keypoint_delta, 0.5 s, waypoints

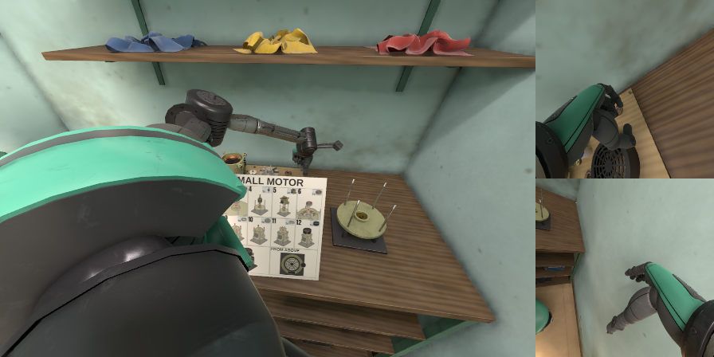R 420 105 -261, 0 100 0, 76 0 66, 96, tips 15 -12 123, 21 106 124, 4 106 125, -13 107 122, -28 104 102. L 153 486 653, 0 100 0, -9 0 -100, 22, tips 16 -21 107, 17 -73 108, 6 -43 74, -10 -40 66, -22 -39 60. Base. Head 57 39. Camera 586, 0 63 77, 100 1 0

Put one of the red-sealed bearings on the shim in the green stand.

R500500500 L443562584498501496502501504t500500500i500500500m500500500r500499500l500500500 E500500
